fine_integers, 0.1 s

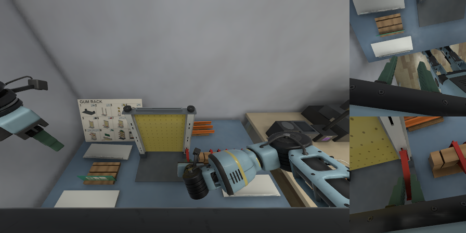R 391 -69 136, 68 0 -73, -1 -100 0, 13. L 304 341 433, 1 -8 -100, -40 -91 7, 43. Base. Head 0 43. Camera 120 0 709, 73 0 -69, 0 -100 0
39126,-6920,13574,29212,-129,11533,1285,30410,34100,43328,29981,-6242,483,4278,0,0,0,-10,7584

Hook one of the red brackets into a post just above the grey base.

39415,-6732,13562,29185,-127,11621,0,30453,34109,43315,29980,-6241,478,4278,3,-7,0,-12,7586
